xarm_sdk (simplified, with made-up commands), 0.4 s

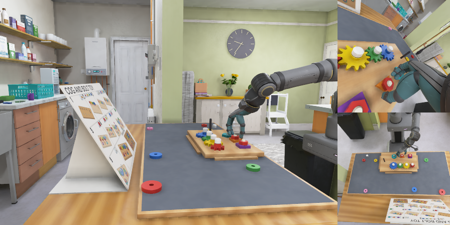R 575 67 61, 0 0 -100, 32 -95 0, 45, tips 12 11 104, 18 68 105, 3 68 105. Base. Camera 913 880 265, -10 -98 -14, -100 10 1
arm.set_servo_cartesian([574.8, 67.2, 60.8, -180.0, -0.1, 18.8])
arm.set_gripper_position(473)
arm.move_thumb(12.0, 10.6, 104.2)
arm.move_index(17.8, 68.0, 105.1)
arm.move_middle(3.3, 68.0, 104.9)
base.move(0.0, 0.0, 0.0)

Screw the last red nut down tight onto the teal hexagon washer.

arm.set_servo_cartesian([577.5, 24.2, 99.2, -180.1, 0.0, 30.5])
arm.set_gripper_position(475)
arm.move_thumb(12.6, 10.4, 104.1)
arm.move_index(17.7, 67.8, 105.1)
arm.move_middle(3.3, 67.5, 104.8)
base.move(0.2, -0.1, 0.0)
